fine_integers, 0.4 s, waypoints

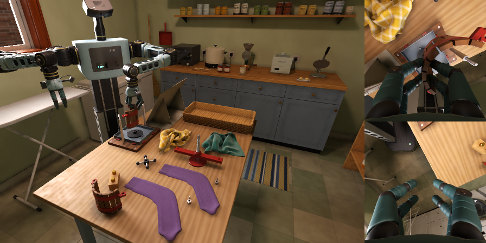R 362 -325 328, 0 1 -100, 100 4 0, 30, tips 19 -23 131, 19 23 131, -19 22 131, -19 -23 131. L 405 42 234, -1 0 -100, -1 -100 0, 2, tips 19 9 130, 19 -9 131, -19 -8 131, -19 11 130. Base. Camera 1482 -335 725, -74 49 -47, 55 83 0
36238,-32461,32823,-21704,-22679,-97,2984,1858,-2311,13071,1857,2293,13117,-1857,2245,13114,-1857,-2252,13122,40456,4200,23421,-31368,157,131,170,1855,934,12963,1857,-856,13057,-1857,-773,13055,-1857,1056,13015,0,0,0

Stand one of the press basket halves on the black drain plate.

36208,-32278,32883,-21710,-22689,-83,2957,1858,-2315,13067,1857,2266,13125,-1857,2282,13122,-1857,-2289,13130,40438,4376,23480,-31387,156,108,0,1971,-2471,10455,1857,3809,8111,-1957,3815,8065,-1857,-3585,8287,-111,-1864,561
